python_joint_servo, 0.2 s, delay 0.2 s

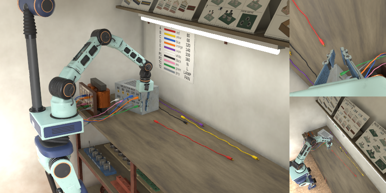R joints -23 46 -14 86 19 51 -86, 579 149 96, -1 8 -100, -100 7 2, 24. Torso joints 424. Base. Camera -510 -1988 966, 43 84 -31, 89 -46 -1
arm.servo_j([-0.394, 0.803, -0.252, 1.496, 0.338, 0.883, -1.502])
arm.gripper.move(0.024)
torso.move(0.424)
base.move(0.000, 0.000, 0.000)

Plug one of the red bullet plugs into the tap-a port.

arm.servo_j([-0.273, 0.952, -0.192, 1.253, 0.294, 0.966, -1.698])
